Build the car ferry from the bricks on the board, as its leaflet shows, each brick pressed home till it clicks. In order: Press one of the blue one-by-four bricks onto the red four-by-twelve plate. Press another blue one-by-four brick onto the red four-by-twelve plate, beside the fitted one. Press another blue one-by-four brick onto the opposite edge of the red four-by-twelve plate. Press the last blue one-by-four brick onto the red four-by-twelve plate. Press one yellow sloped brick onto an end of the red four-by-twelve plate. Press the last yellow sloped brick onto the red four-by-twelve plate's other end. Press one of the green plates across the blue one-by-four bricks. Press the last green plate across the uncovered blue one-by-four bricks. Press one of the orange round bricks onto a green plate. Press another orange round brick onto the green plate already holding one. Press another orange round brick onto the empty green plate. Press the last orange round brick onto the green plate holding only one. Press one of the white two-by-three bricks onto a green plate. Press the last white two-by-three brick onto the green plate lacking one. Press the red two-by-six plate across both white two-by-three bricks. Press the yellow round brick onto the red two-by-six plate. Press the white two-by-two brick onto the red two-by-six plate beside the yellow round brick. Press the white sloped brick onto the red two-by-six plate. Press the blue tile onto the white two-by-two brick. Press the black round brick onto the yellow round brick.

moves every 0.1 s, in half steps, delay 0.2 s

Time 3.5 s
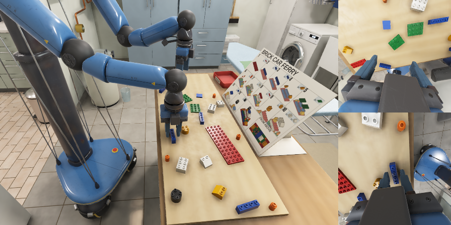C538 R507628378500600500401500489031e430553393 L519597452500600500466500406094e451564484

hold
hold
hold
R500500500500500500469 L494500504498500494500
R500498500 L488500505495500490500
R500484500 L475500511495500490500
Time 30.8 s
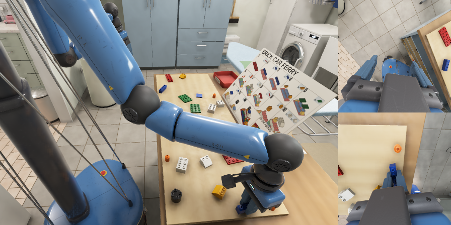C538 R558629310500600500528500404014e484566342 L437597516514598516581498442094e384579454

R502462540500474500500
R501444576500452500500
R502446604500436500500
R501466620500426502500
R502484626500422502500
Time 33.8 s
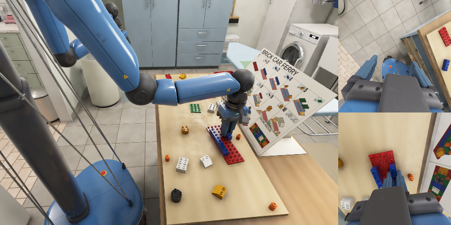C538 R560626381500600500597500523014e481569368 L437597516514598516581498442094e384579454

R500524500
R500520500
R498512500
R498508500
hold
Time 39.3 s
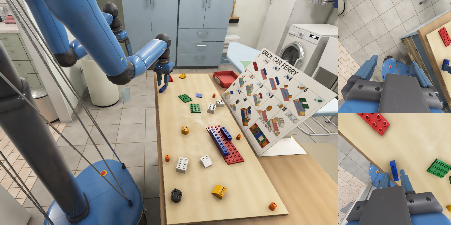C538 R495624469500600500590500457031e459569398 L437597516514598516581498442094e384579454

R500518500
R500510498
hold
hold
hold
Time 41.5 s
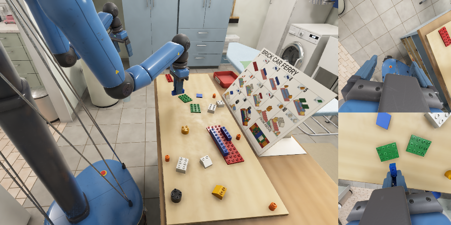C538 R516616438500600501536501407014e461574383 L437597516514598516581498442094e384579454

R575500388498576500500
R573502388498576500500
R575502388498576500500
R575500388498576498500
R575498390498574498500
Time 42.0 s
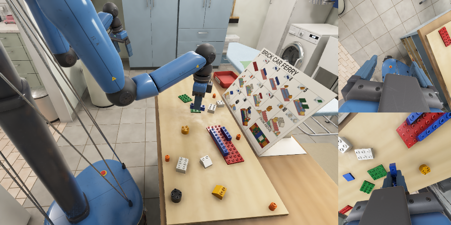C538 R538616404499600501458500409014e467574373 L437597516514598516581498442094e384579454

R575500390498574500500
R575500390500576500500
R571502394500572498500
R557508413498558498500
R542514438498542500500
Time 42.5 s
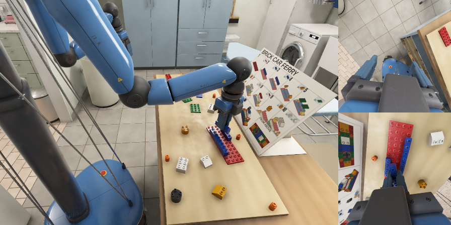C538 R558616374500600501409500458014e479570365 L437597516514598516581498442094e384579454

R522516467498524500500
R509516489
R502510498
hold
hold
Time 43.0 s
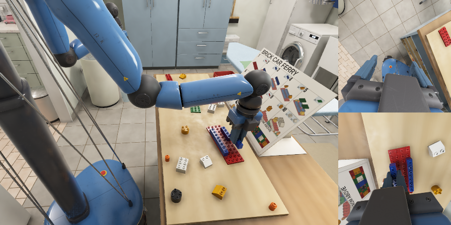C538 R564620365500600500403500478014e484568363 L438597516514598516581498442094e384579454

hold
R500512500500502500500
R500524502
R498522504
R498514504
R498510502
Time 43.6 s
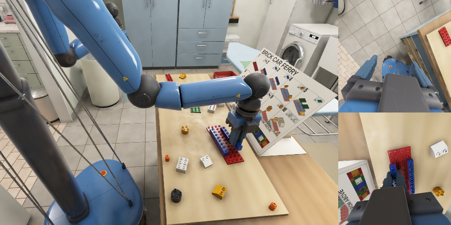C538 R564623365500600500402500479014e484568363 L437597516514598516581498442094e384579454

R500508500
R500504500
R500502500
R500504500
R500504500
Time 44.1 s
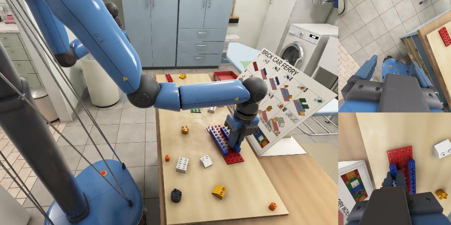C538 R564626365500600500402500479014e484568363 L437597516514598516581498442094e384579454

R500508500
R500516500
R500520500
R500522500
R500510500
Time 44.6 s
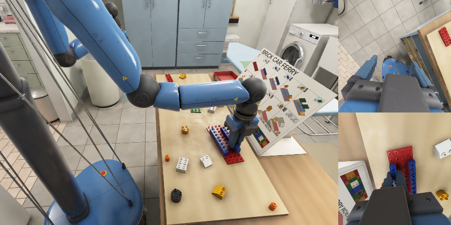C538 R564626365501600499402501479014e484568363 L437597516514598516581498442094e384579454

R500502500
R500500500
hold
hold
hold
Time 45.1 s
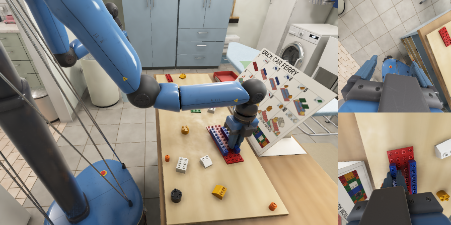C538 R564627366500600500402500479014e484568363 L438597516514598516581498442094e384579454

hold
hold
R500500500500500500533
hold
hold
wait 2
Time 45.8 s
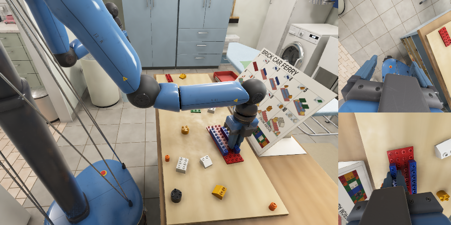C538 R564627366500600500402500478014e484568363 L437597516514598516581498442094e384579454

hold
R500496498
R498482498
R495468490500496500500
R484454469500486500500
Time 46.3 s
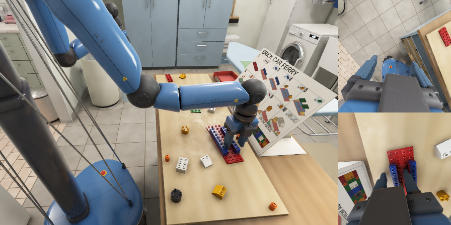C538 R564627365500600500402500478047e484568363 L437597516514598516581498442094e384579454

R469452444500476500500
R455470415500462500500
R446488397500452502500
R443498388500450502500
R443506388500450500500
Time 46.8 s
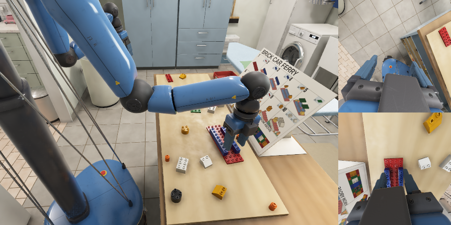C538 R555617350501600500410501456047e476572357 L437597516514598516581498442094e384579454

R444520396500454500500
R453530413498460502500
R471528444498474502500
R486522471498488500500
R495512490
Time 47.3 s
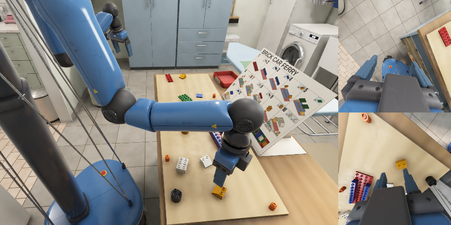C538 R542620325500600501434501425047e468574352 L437597516514598516581498442094e384579454

R498504498500498500500
R500500500
hold
R500504500
R500516500
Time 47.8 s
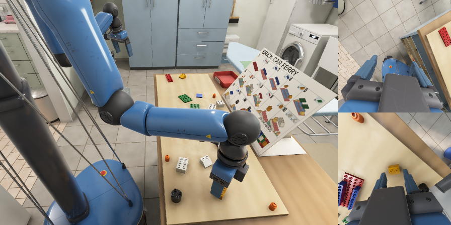C538 R540623322500600500439500421047e466575351 L437597516514598516581498442094e384579454

R500526500500498500500
R500524500
R498516500
R498508500
hold
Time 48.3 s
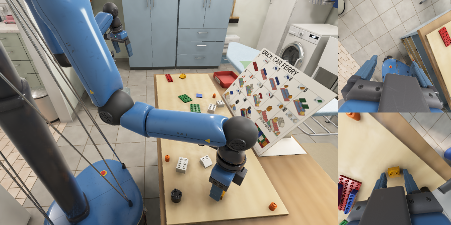C538 R540628322500600500440500420047e466575351 L437597516514598516581498442094e384579454

hold
R500500500500500500460
R500500500500500500460
R500498500500500500460
hold
R500500500500500500467
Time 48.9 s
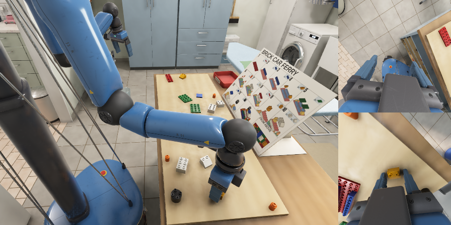C538 R540629322500600500440500420033e466575352 L437597516514598516581498442094e384579454

hold
R500496502
R501484510500504500500
R506468530500510500500
R510450565500518500500
R514444597500526502500
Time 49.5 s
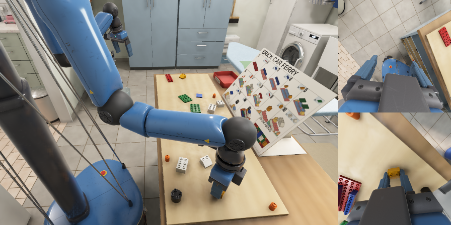C538 R540627323500600500439500421030e466575352 L437597516514598516581498442094e384579454

R517460617500532502500
R518478625500536500500
R520492625502536500500
R520498625502536500500
R518500627502536500500
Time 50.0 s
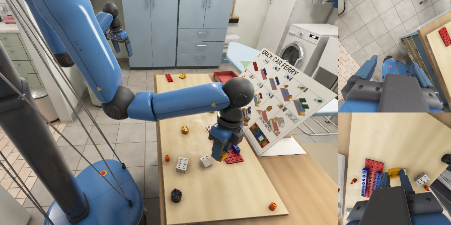C538 R544616349500600499420499440030e467575359 L437597516514598516581498442094e384579454

R518502625502536498500
R519510617502534498500
R516516597502528500500
R510518563502518500500
R506516530502510498500
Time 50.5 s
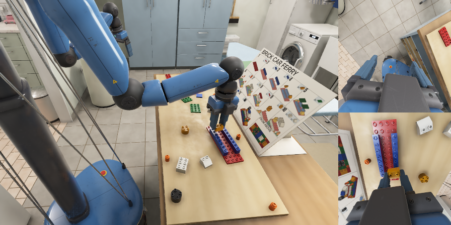C538 R550618386500600499404500472030e474572370 L437597516514598516581498442094e384579454

R501508510
R500502502500500500500
hold
hold
R500512500
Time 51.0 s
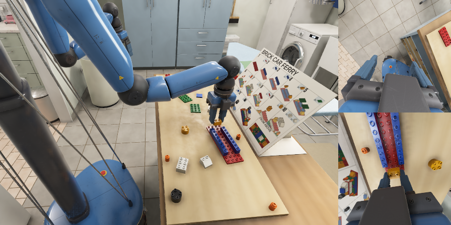C538 R551620392500600500402500478030e475572371 L437597516514598516581498442094e384579454

R500524500
R498522498
R498516496
R500510498
R500506500
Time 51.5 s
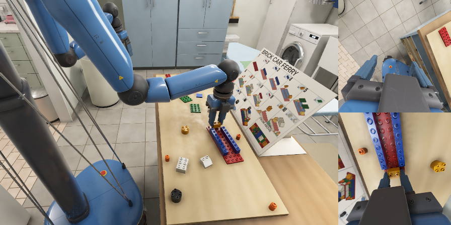C538 R551624392500600500402500478030e475572371 L437597516514598516581498442094e384579454

R500504500
R500504500
R500504500
R500504500
R500508500
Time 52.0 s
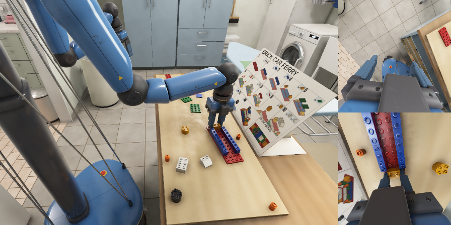C538 R551626392500600500402500478030e474572371 L437597516514598516581498442094e384579454

R500516500
R500520500
R500518500
R500510500
R498504500
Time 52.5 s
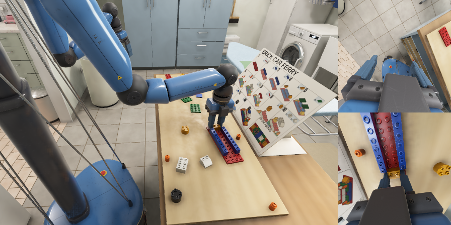C538 R551627392501600500402500478030e475572371 L437597516514598516581498442094e384579454

R498502500
hold
hold
R498498500500500500500
hold
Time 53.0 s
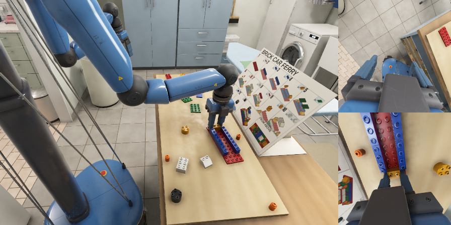C538 R552627392500600500402500478030e474572371 L438597516514598516581498442094e384579454

hold
hold
R500500500500500500510
hold
hold
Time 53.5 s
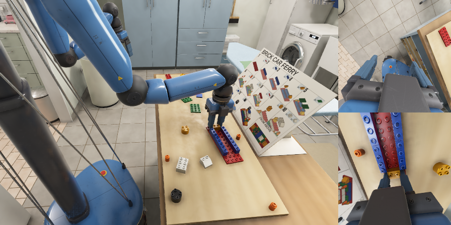C538 R551627392500600500402500478030e474572371 L438597516514598516581498442094e384579454

hold
hold
hold
R500498500
R500488500
R500476498
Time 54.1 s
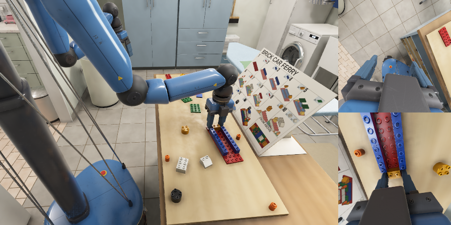C538 R551627392500600500402500478040e474572371 L437597516514598516581498442094e384579454

R500466498
R500460500
R500470500
hold
R500498500
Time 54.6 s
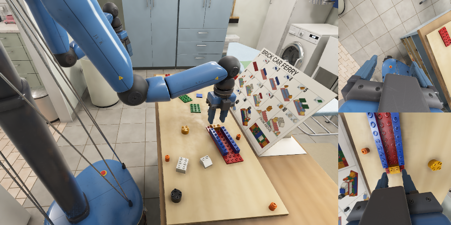C538 R551619392501600500402501478040e475572371 L437597516514598516581498442094e384579454

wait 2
B500500502
B501500512
B502499527
B503499541
B505499553
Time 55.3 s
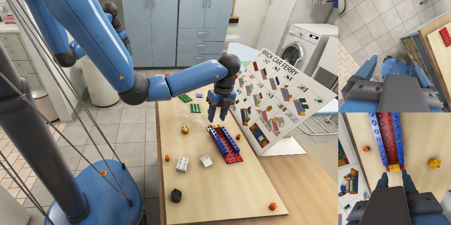C538 R552619396500600500403500476040e476572374 L434597517513598517583498444094e382579454

B506499562
B505499567
B505499567
B505499564
B504499558
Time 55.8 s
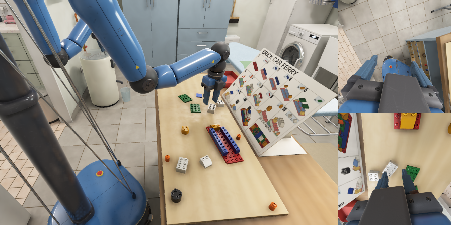C538 R551619429500600500410500457040e481572391 L412597524510598519592498462094e373579451

B504500547
B503500533
B501500518
hold
hold
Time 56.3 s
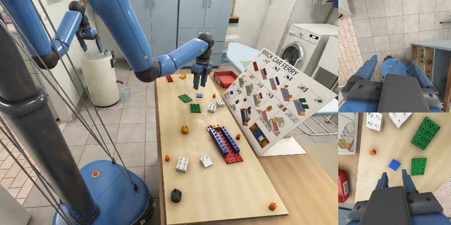C538 R542619461500600500420500439040e482572410 L387597526506598520598498481094e364579447

hold
hold
hold
hold
R498490506500494500507
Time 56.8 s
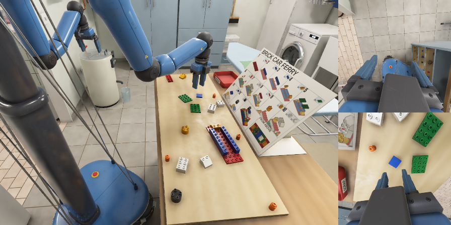C538 R542619461500600500421500439040e482572410 L386597525506598521598498482094e364579447

R493480516500484500500
R486480535500464500500
R481486555500444500500
R476492569500430500500
R473498577500422500500
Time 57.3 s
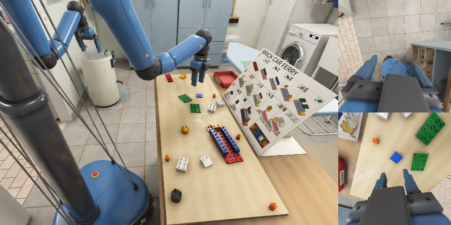C538 R540616465500600500431500428047e482571412 L386597526506598521598498481094e364579447

R471500578500420500500
R471498578500422500500
R471498578500422500500
R471500576500422500500
R471500576500422500500
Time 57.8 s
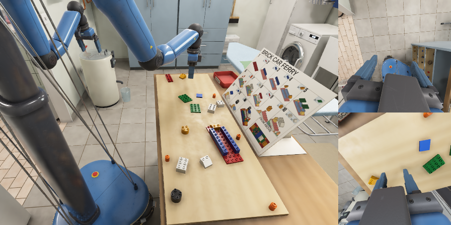C538 R533615489500600500504500400047e484564427 L386597526506598520598498482094e364579447

R474504573500424502500
R478522559502438502500
R483538541502456500500
R491536521500476500500
R498524508
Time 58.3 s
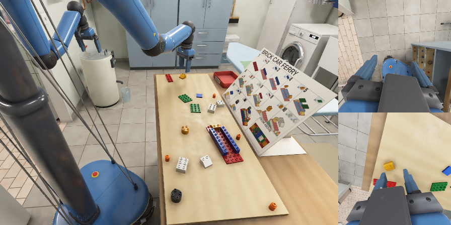C538 R526617506500600499562500422047e485557438 L386597526506598520598498482094e364579447

R500512500502500500500
hold
hold
hold
R500514498
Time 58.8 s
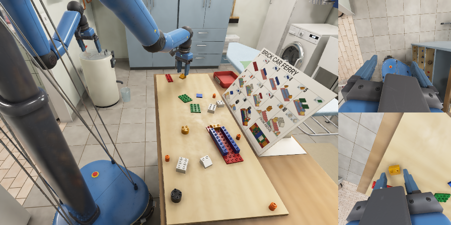C538 R525623509500600500571500429047e486555441 L386597526506598520598498481094e364579447

R498528498500502500500
R500526498
R500518498
hold
hold
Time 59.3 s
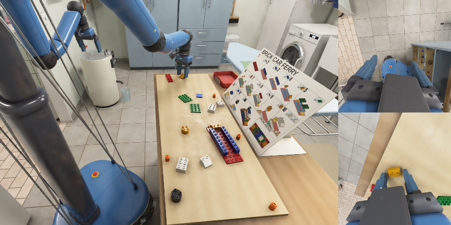C538 R525628509500600500570500428047e486554441 L386597526506598520598498481094e364579447

R500500500
hold
hold
R500498500500502500460
R500498500500502500460
R500500500500500500460
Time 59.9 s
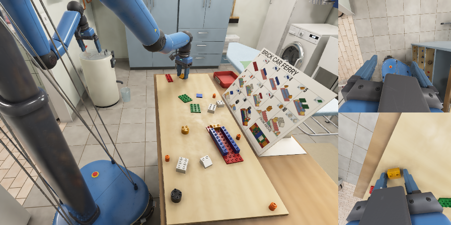C538 R525629509500600500570500428047e486554441 L386597526506598520598498481094e364579447

hold
hold
hold
hold
R498500498500500500464
hold
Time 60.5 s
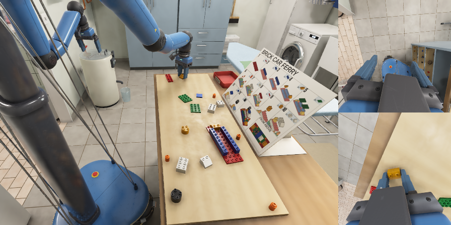C538 R525629509500600500569500428031e486554441 L386597526506598520598498481094e364579447

R500500500
R500498498
R503486490500498498500
R505472476500496500500
R513456447500490500500
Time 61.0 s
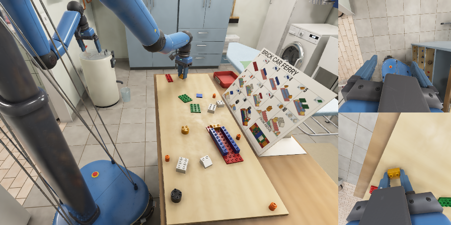C538 R525628508500600500570500428030e485556440 L386597526506598520598498481094e364579447

R521446417500484500500
R525456391500480500500
R527474377498478500500
R530488374498476502500
R532498372498476502500
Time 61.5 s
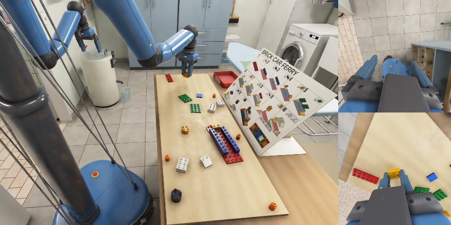C538 R530617484501600501580500440030e481568421 L386597526506598520598498481094e364579447

R532502372498476500500
R530502372498476500500
R530500372498476500500
R532500372498476498500
R532500370498476500500
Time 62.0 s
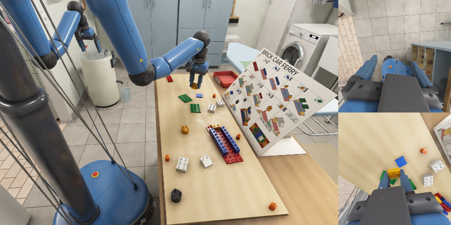C538 R538616452500600501591501458030e477574405 L386597526506598520598498481094e364579447

R532500372498476500500
R532502372498476500500
R530502372498476500500
R532500372498476500500
R532500370498476500500
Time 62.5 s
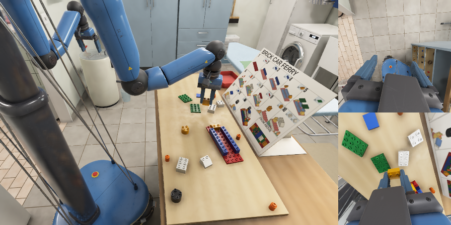C538 R547616413500600501598500482030e472577392 L386597526506598520598498481094e364579447

R532502370498476500500
R532502372498476498500
R532500372498476498500
R532500372498476500500
R529506378498476500500
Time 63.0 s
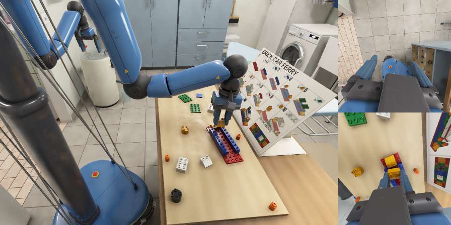C538 R554616381500600501600500503030e476576386 L386597526506598520598498481094e364579447

R527512389498480500500
R519516421498486500500
R511518455498492500500
R505512480498496498500
hold
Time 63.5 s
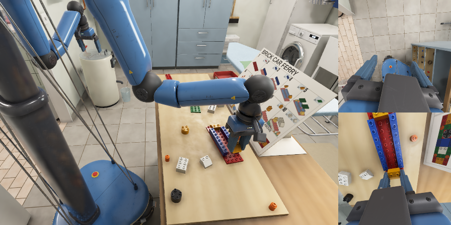C538 R560619354500600501598500521030e485573378 L386597525506598521598498481094e364579447

hold
hold
R500514498
R498526496500502500500
R498524498
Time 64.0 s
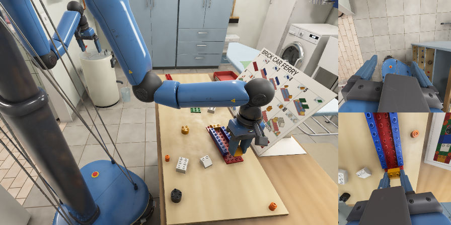C538 R561621352501600500598499522030e485573377 L386597526506598520598498481094e364579447

R498516500
R498510502
R500506502
R500504500
R500504500
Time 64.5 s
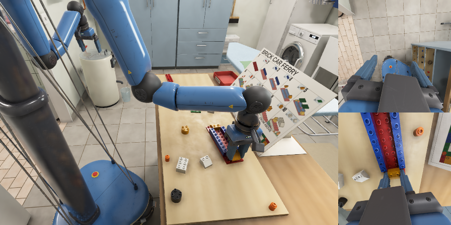C538 R560626352500600500598500521030e484573377 L386597526506598520598498481094e364579447

hold
R500504500
R500510500
R500518500
R500522500
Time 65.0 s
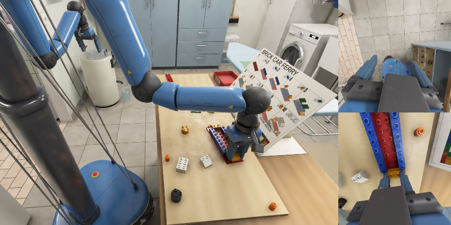C538 R560626352500600500598500521030e484573377 L386597526506598520598498481094e364579447

R500526500
R500520500
R500512500
R500510500
hold
